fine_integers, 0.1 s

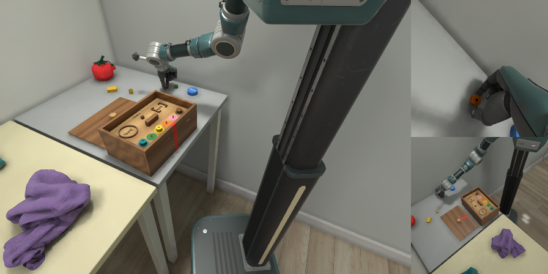R 295 -599 15, -1 0 -100, -26 -96 0, 11, tips 15 28 124, 15 65 126, 6 44 74, -10 40 66, -21 39 59. Base. Camera 190 375 550, -8 -74 -67, -100 8 3
29520,-59949,1532,31131,-4198,-109,1127,1504,2783,12422,1517,6459,12586,625,4363,7426,-980,4021,6636,-2114,3891,5912,0,0,0

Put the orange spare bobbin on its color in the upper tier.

29509,-59982,1472,31124,-4200,-101,507,1521,3116,12422,1617,5759,12586,615,4363,7367,-982,4019,6641,-2085,3900,5844,2,1,0
